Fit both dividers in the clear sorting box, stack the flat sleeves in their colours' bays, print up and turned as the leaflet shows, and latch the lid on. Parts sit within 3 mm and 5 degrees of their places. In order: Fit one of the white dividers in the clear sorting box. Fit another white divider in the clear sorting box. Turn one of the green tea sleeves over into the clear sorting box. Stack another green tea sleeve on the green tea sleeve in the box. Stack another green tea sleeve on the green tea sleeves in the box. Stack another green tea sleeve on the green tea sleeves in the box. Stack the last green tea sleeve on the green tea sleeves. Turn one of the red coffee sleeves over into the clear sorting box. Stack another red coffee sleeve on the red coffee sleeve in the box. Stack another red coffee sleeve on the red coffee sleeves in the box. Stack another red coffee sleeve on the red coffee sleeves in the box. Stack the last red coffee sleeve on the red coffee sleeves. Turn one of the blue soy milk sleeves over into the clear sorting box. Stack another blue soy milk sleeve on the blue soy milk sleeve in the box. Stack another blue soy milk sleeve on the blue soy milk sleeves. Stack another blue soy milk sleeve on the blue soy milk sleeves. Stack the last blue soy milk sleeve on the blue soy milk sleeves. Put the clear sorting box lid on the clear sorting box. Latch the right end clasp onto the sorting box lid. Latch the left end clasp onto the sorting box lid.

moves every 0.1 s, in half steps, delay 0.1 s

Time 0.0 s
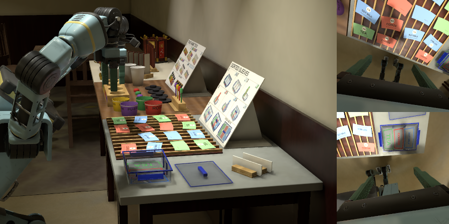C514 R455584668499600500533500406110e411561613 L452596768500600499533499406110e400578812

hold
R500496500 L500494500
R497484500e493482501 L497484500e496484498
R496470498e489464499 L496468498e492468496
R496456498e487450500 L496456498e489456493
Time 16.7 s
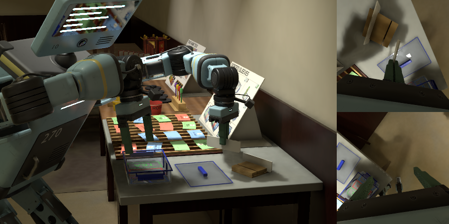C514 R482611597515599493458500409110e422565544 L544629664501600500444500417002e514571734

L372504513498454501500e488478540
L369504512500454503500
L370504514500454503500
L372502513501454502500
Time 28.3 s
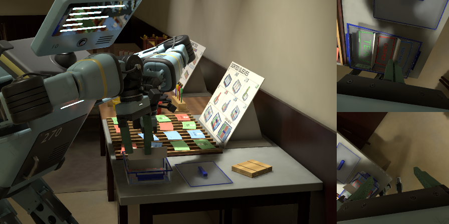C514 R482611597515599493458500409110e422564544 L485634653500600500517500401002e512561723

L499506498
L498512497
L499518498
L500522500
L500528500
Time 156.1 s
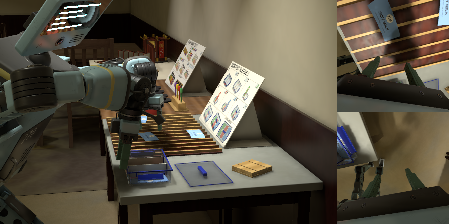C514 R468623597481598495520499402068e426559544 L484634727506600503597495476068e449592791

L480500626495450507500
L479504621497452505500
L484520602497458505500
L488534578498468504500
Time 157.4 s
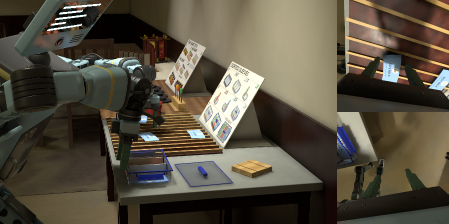C514 R468623597481598495520499402068e426559544 L478643762500600500597500524068e417589808

L494530505
L497526502
L500520500
L503514500
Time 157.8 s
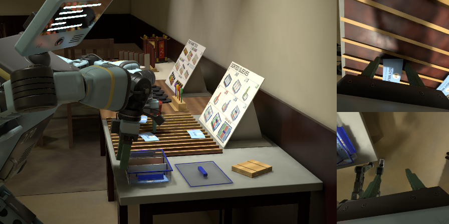C514 R468623597481598495520499402068e426559544 L477649763500600500597500525068e416589809

L507508502
L510504503500500500497
L512500503500500500496
L512500503
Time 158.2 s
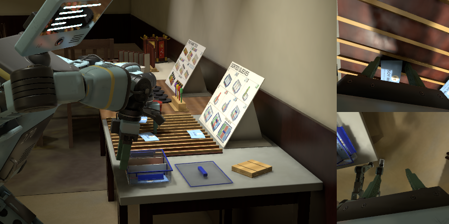C514 R468623597481598495520499402068e426559544 L479651763500600500597500525066e417590808

L508500501500500500497
hold
L500498500500500500497
hold
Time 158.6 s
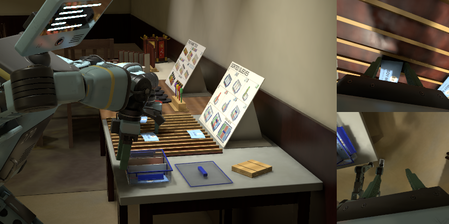C514 R468623597481598495520499402068e426559544 L480651763500600500597500525061e418590808

L500500500500500500497
hold
L500500500500500500497
hold
L500498500
L500478500500500500496
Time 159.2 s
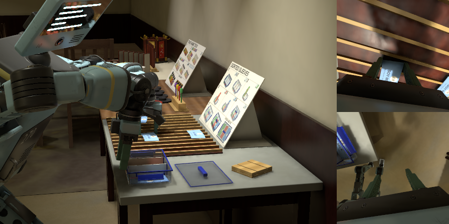C514 R468623597481598495520499402068e426559544 L480651763500600500597500525056e418590808

L502456496500502500508
L504434473502510499500
L508426445503520498500
L513446413503534498500
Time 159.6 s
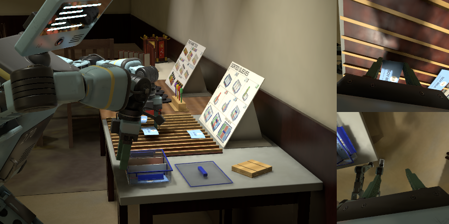C514 R468623597481598495520499402068e426559544 L481642761500600500597500522056e419589807

L515472388505546496500e594510458
L517486374506552498500e607510445
L519488373505552496500
L516492372505550496500
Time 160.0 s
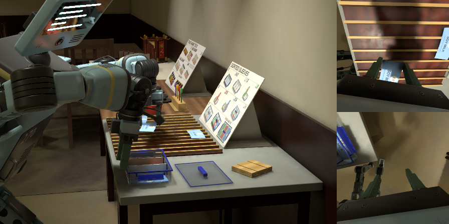C514 R468624597481598495520499402068e426559544 L484634739503600503600497491056e438591799

L516490372503550495500
L519492373503552495500
L519492373503552495500e582494394
L517490371505550496500e572472391
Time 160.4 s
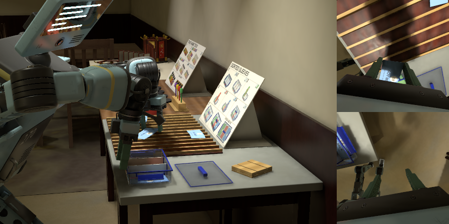C514 R468623597481598495520499402068e426559544 L488632711508600504589495454056e460593780

L516490372505550496500e561464387
L516490372503552495500e550474383
L517490371503552495500e540486384
L519490370503552495500e530486381
